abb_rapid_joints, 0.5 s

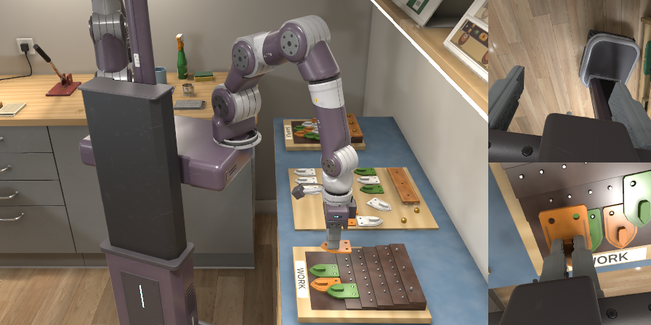R joints 115 29 26 108 2 18 -46, -83 -497 97, 1 1 -100, -94 -34 -2, 11. L joints 32 21 -1 115 0 45 -32, 364 377 263, 0 0 -100, 0 -100 0, 94. Torso joints 850. Base. Camera -1066 -697 849, 81 35 -47, 39 -92 -3
T_ROB_R: MoveAbsJ [115.3,29.4,25.7,107.5,1.6,18.3,-46.5], vmax, fine, tool0;
T_ROB_R: g_MoveTo 10.9;
T_ROB_L: MoveAbsJ [32.0,20.6,-0.6,115.2,0.2,44.7,-32.2], vmax, fine, tool0;
T_ROB_L: g_MoveTo 94.0;
Set_torso [850.0];
Set_base [0.0,0.0,0.0];

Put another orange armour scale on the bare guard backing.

T_ROB_R: MoveAbsJ [119.2,39.7,24.8,97.1,-0.2,18.7,-49.5], vmax, fine, tool0;
T_ROB_R: g_MoveTo 0.0;
Set_base [0.1,0.1,0.0];
